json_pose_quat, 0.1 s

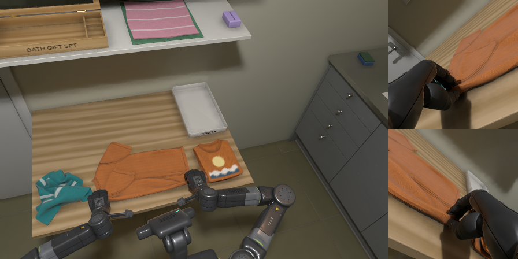R 530 -176 24, 35 0 -94, 94 0 35, 0, tips 16 47 121, 22 60 126, 5 58 125, -13 53 122, -28 55 109. L 535 193 24, 35 0 -94, -94 0 -35, 0, tips 16 -45 122, 20 -59 125, 4 -59 125, -13 -53 122, -27 -56 109. Base. Camera -102 124 1244, 58 -26 -77, -31 -95 9
{"right": {"position": [0.530, -0.176, 0.024], "rotation": [0.128, 0.697, 0.695, 0.125], "gripper": 0.000, "thumb": [0.016, 0.047, 0.121], "index": [0.022, 0.060, 0.126], "middle": [0.005, 0.058, 0.125], "ring": [-0.013, 0.053, 0.122], "little": [-0.028, 0.055, 0.109]}, "left": {"position": [0.535, 0.193, 0.024], "rotation": [0.124, -0.695, 0.697, -0.126], "gripper": 0.000, "thumb": [0.016, -0.045, 0.122], "index": [0.020, -0.059, 0.125], "middle": [0.004, -0.059, 0.125], "ring": [-0.013, -0.053, 0.122], "little": [-0.027, -0.056, 0.109]}, "base": [0.000, 0.000, 0.000]}

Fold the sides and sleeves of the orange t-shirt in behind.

{"right": {"position": [0.528, -0.176, 0.023], "rotation": [0.122, 0.698, 0.696, 0.120], "thumb": [0.019, 0.067, 0.110], "index": [0.021, 0.043, 0.119], "middle": [0.005, 0.050, 0.121]}, "left": {"position": [0.534, 0.192, 0.023], "rotation": [0.123, -0.695, 0.698, -0.120], "thumb": [0.019, -0.067, 0.111], "index": [0.020, -0.043, 0.119], "middle": [0.004, -0.051, 0.122]}}
